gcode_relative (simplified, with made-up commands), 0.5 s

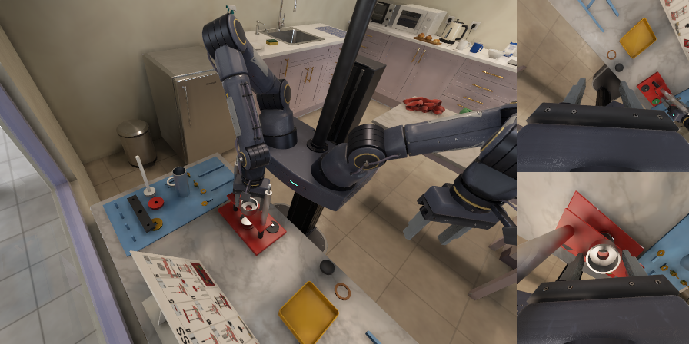R 357 20 122, 0 0 -100, 65 -76 0, 71. L 253 441 365, 0 0 -100, 65 -76 0, 63. Base. Camera 713 362 762, -53 -48 -70, -73 67 9

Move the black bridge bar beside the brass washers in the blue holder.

T1 G91 G1 X11.3 Y-10.4 Z36.4 A-0.1 B0.1 C0.0 S45.4
